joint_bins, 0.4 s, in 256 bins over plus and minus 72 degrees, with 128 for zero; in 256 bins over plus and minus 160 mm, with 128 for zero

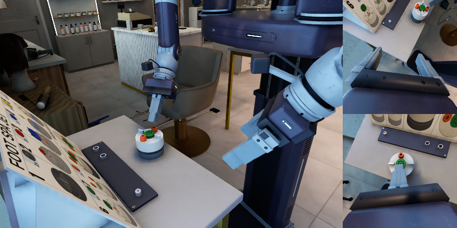R joints -11 19 87 74 154 41 -1, 400 -58 954, 52 39 -76, 61 -79 1, 0. L joints 39 28 47 99 72 40 11, 363 257 1033, 30 -55 -78, -87 -49 1, 94. Torso joints 900. Base. Camera 638 500 1281, -42 -78 -46, -87 50 -5

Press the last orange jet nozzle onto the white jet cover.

127 133 128 124 129 129 127 0 128 128 128 128 128 128 128 254 128 128 128 128
